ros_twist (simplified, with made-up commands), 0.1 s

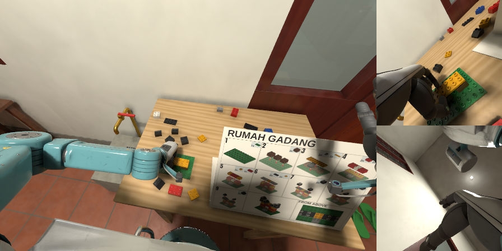R 377 -242 430, 90 21 38, -43 54 72, 96, tips 15 -12 123, 21 106 124, 4 106 125. L 400 117 30, 0 -3 -100, -100 7 -1, 16, tips 17 -25 107, 17 -67 108, 6 -45 63. Base. Head 10 52. Camera 154 13 584, 61 10 -78, 17 -99 0

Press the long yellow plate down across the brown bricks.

right_twist: {linear: {x: 0.000, y: 0.000, z: 0.000}, angular: {x: 0.00, y: 0.00, z: 0.00}}
right_gripper: {position: 0.096}
right_thumb: {thumb_x: 0.000, thumb_y: 0.000, thumb_z: 0.000}
right_index: {index_x: 0.000, index_y: 0.000, index_z: 0.000}
right_middle: {middle_x: 0.000, middle_y: 0.000, middle_z: 0.000}
left_twist: {linear: {x: -0.005, y: -0.001, z: -0.015}, angular: {x: 0.00, y: 0.00, z: 0.00}}
left_gripper: {position: 0.001}
left_thumb: {thumb_x: 0.000, thumb_y: 0.000, thumb_z: 0.000}
left_index: {index_x: 0.000, index_y: 0.000, index_z: 0.000}
left_middle: {middle_x: 0.000, middle_y: 0.000, middle_z: 0.000}
cmd_vel: {linear: {x: 0.000, y: 0.000}, angular: {z: 0.00}}
head: {pan: 0.00, tilt: 0.00}
